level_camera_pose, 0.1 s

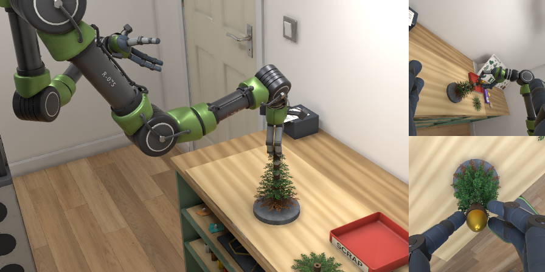R 157 776 1342, 0 100 -1, -29 -1 -96, 26, tips 0 -23 145, 12 21 147, -12 20 146. L -185 577 1624, 96 22 -15, 8 -77 -63, 126, tips 0 75 145, 12 -74 147, -12 -74 147. Base. Camera 1005, -3 48 88, 100 6 0
R539694586500600499471499404026t500500500i500500500m500500500 L454644656596522485508423437126t500500500i500500500m500500500 B500500500

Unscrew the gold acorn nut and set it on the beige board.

R539694586500600499432499427019t500505500i500495500m500497501
